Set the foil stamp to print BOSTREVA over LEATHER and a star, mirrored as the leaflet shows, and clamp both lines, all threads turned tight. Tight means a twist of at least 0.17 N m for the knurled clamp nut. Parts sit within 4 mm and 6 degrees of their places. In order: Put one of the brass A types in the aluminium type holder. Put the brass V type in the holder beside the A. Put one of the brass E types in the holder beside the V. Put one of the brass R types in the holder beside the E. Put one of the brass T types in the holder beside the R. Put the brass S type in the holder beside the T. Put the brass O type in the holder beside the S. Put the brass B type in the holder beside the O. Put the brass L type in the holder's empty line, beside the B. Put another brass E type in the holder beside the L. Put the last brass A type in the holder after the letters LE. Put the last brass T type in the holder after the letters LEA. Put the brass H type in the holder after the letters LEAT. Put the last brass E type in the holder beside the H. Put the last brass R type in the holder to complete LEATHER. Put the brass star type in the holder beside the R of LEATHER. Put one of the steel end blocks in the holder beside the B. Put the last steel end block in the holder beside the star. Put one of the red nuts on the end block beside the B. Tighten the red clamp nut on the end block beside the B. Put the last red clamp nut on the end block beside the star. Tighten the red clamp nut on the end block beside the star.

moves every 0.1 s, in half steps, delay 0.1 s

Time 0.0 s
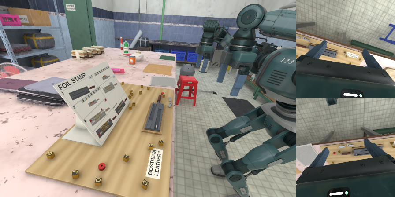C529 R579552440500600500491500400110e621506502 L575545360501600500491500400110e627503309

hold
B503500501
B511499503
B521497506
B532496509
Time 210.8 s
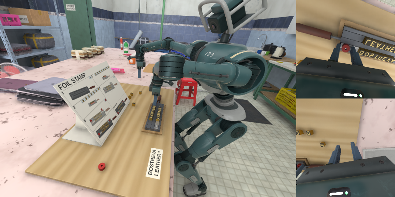C529 R489594508500600500492500600032e546531556 L519609434500600500509500400031e523530363

L500500500501384498500
L500500500500384500500
L501500498500384500500
L501500498500384500500
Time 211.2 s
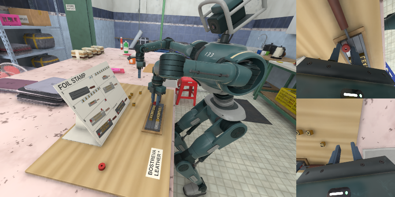C529 R489594508500600500492500600032e546531556 L519609434500600500588500452031e523529364

L500500500502386501500e500496500
L500500500503384499500
L500500500501384498500e501490503
L500500500501384498500
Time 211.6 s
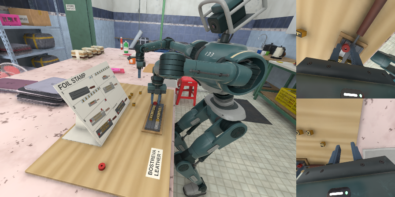C529 R489594508500600500492500600032e546531556 L519609434500600500597500526031e523528364

L500500500500384500500
L500500500500384500500
L500500500500386500500
L500500500500386500500
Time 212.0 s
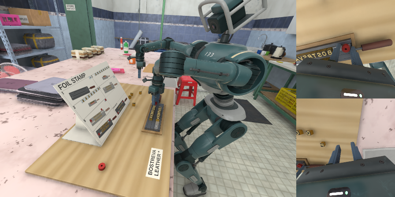C529 R489594508500600500492500600032e546531556 L519609434500600500542500591031e523528364

L500500500500384500500e500494504
L500500500502384501500
L500500500502388501500
L500500500501408498500e501492503
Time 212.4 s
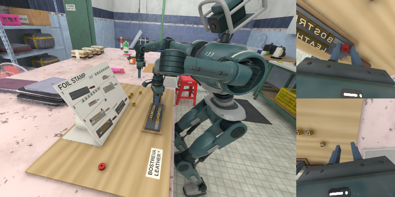C529 R489594508500600500492500600032e546531556 L519609434499600500459500591031e523527364

L500500500501434498484
L500500500500464500500
L500500500
hold
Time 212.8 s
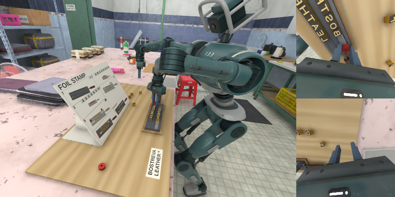C529 R489594508500600500492500600032e546531556 L519609434500600500433500574024e523526365

hold
hold
L500500500500524500500
L500500500500552500500
L500500500500582500500
